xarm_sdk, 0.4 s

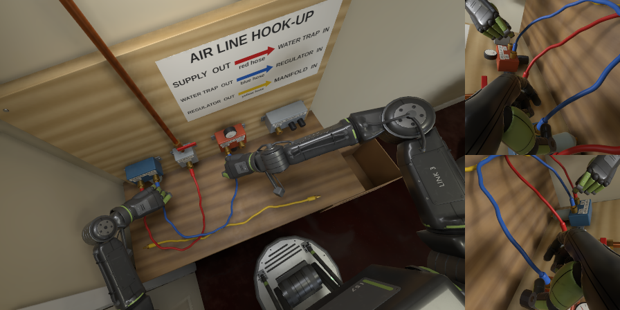R 549 23 149, 52 -14 -84, 16 98 -7, 17, tips 17 24 106, 17 70 108, 6 43 74, -10 40 66, -21 39 59. L 599 324 149, 56 -5 -83, 16 99 5, 18, tips 17 -24 107, 17 -70 108, 6 -44 74, -10 -40 66, -22 -39 60. Base. Camera 287 105 854, 40 -12 -91, -49 -86 -11
right.set_servo_cartesian([548.6, 23.4, 149.0, -175.4, 32.2, 173.1])
right.set_gripper_position(153)
right.move_thumb(16.9, 24.2, 106.2)
right.move_index(16.9, 69.6, 107.7)
right.move_middle(5.8, 43.3, 73.8)
right.move_ring(-10.0, 40.5, 65.6)
right.move_little(-21.5, 38.8, 59.4)
left.set_servo_cartesian([599.4, 324.5, 149.3, 176.5, 34.2, 169.0])
left.set_gripper_position(156)
left.move_thumb(16.9, -24.2, 106.7)
left.move_index(16.9, -69.8, 107.5)
left.move_middle(5.8, -43.9, 73.7)
left.move_ring(-9.8, -40.5, 66.0)
left.move_little(-21.6, -39.4, 59.6)
base.move(0.0, 0.0, 0.0)

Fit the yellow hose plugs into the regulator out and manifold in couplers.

right.set_servo_cartesian([483.5, -16.5, 169.7, -174.0, 38.6, 155.3])
right.move_thumb(16.8, 24.1, 106.2)
right.move_index(16.6, 69.8, 107.6)
right.move_middle(5.8, 43.3, 74.0)
right.move_ring(-10.0, 40.3, 65.7)
right.move_little(-21.2, 38.8, 59.4)
left.set_servo_cartesian([559.0, 356.3, 168.2, 175.6, 39.6, 185.4])
left.move_thumb(16.7, -23.7, 106.2)
left.move_index(16.4, -70.0, 107.2)
left.move_middle(5.8, -44.0, 73.9)
left.move_ring(-9.9, -40.4, 66.1)
left.move_little(-21.3, -39.4, 59.4)
base.move(-0.1, 0.0, 0.0)
